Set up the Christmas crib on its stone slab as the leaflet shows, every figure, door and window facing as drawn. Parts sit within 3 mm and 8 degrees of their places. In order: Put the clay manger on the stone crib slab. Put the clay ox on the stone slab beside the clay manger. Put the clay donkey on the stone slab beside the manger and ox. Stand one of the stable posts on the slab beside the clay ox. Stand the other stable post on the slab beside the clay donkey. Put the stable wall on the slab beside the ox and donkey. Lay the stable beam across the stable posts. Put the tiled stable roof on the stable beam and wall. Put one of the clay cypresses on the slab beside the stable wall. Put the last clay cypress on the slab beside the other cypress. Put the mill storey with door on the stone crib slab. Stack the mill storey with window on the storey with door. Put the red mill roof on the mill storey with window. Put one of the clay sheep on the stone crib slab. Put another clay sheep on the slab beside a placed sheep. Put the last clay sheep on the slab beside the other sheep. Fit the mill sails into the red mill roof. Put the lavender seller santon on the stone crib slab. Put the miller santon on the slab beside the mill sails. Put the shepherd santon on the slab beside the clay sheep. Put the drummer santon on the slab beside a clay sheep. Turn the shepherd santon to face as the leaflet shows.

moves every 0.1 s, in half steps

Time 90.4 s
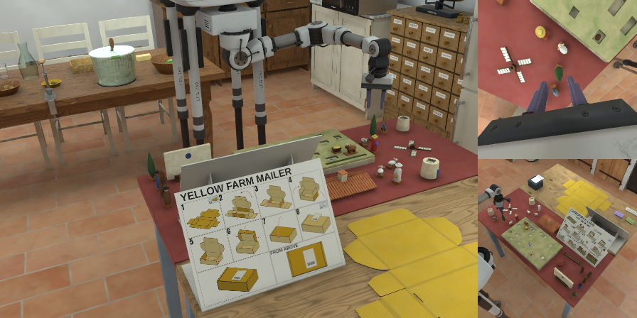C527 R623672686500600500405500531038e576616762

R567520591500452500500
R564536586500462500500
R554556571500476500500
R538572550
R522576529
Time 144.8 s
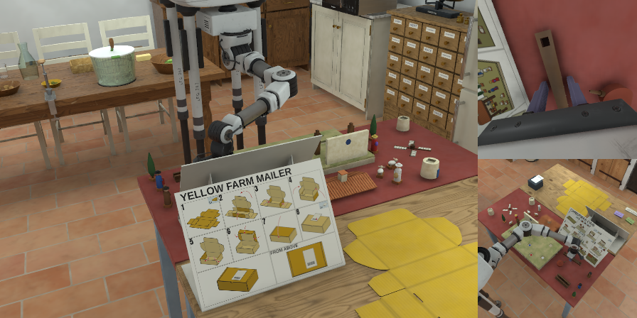C527 R476708592499600500455500589038e532637662

R500504500
hold
R500500500500500500462
hold
hold
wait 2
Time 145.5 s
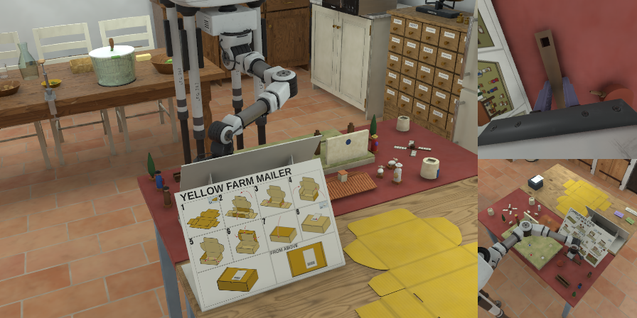C527 R476708592499600500455500589021e532637662

hold
R500496500
R500490500
R500482500
R500474500
R500476500e499498498
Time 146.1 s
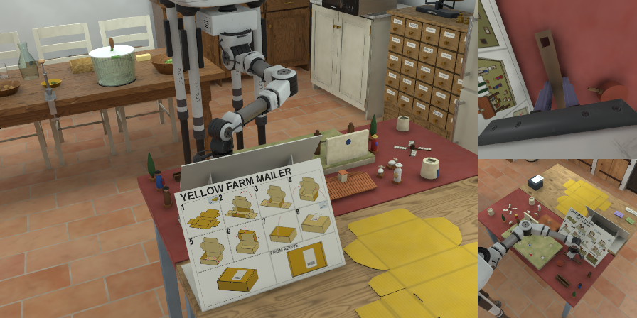C527 R476705592499600499455500589021e533635662

hold
hold
hold
hold
R500476500
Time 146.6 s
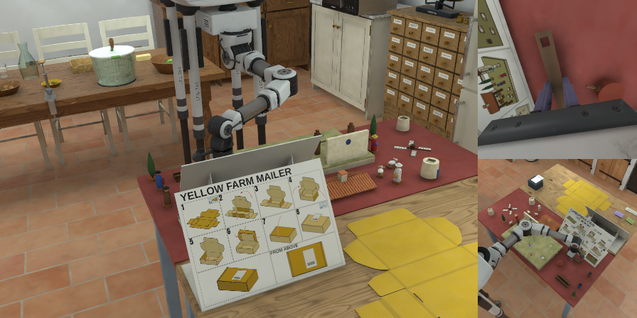C527 R476703592499600500455500589021e533636662

R500450500
R502424499
R503410501
R516402509
R535404522
